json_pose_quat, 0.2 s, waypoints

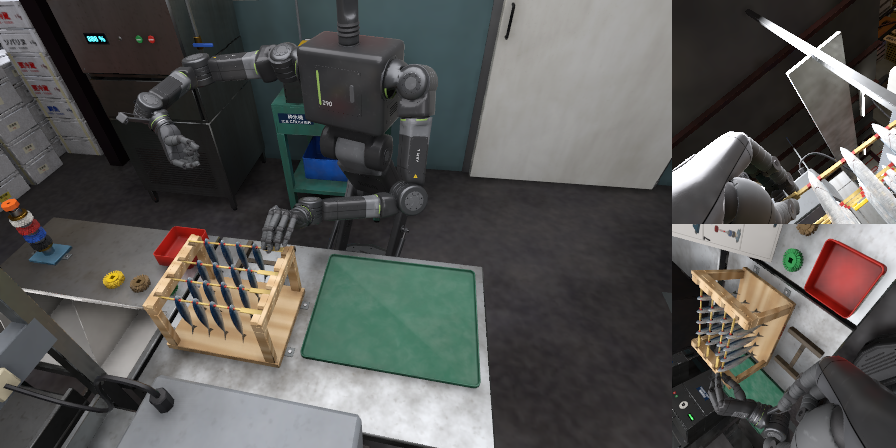R 447 -252 309, -4 100 5, 38 7 -92, 16, tips 15 25 124, 16 69 126, 6 43 74, -10 40 66, -22 40 59. L 567 73 206, 95 21 -21, -22 6 -97, 0, tips 16 -39 124, 22 -52 126, 5 -51 125, -13 -50 121, -27 -49 109. Base. Camera 1027 581 876, -61 -40 -68, -50 86 -7
{"right": {"position": [0.447, -0.252, 0.309], "rotation": [0.715, -0.671, -0.150, -0.127], "gripper": 0.016, "thumb": [0.015, 0.025, 0.124], "index": [0.016, 0.069, 0.126], "middle": [0.006, 0.043, 0.074], "ring": [-0.010, 0.040, 0.066], "little": [-0.022, 0.040, 0.059]}, "left": {"position": [0.567, 0.073, 0.206], "rotation": [0.511, -0.581, 0.516, -0.368], "gripper": 0.000, "thumb": [0.016, -0.039, 0.124], "index": [0.022, -0.052, 0.126], "middle": [0.005, -0.051, 0.125], "ring": [-0.013, -0.050, 0.121], "little": [-0.027, -0.049, 0.109]}, "base": [0.000, 0.000, 0.000]}

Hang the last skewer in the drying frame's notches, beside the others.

{"right": {"position": [0.447, -0.253, 0.309], "gripper": 0.017, "index": [0.015, 0.068, 0.126], "little": [-0.021, 0.040, 0.058]}, "left": {"position": [0.567, 0.073, 0.204], "rotation": [0.510, -0.581, 0.516, -0.369], "thumb": [0.017, -0.062, 0.114], "index": [0.021, -0.043, 0.122], "middle": [0.005, -0.042, 0.121], "ring": [-0.012, -0.045, 0.119]}, "base": [0.000, 0.000, -0.001]}
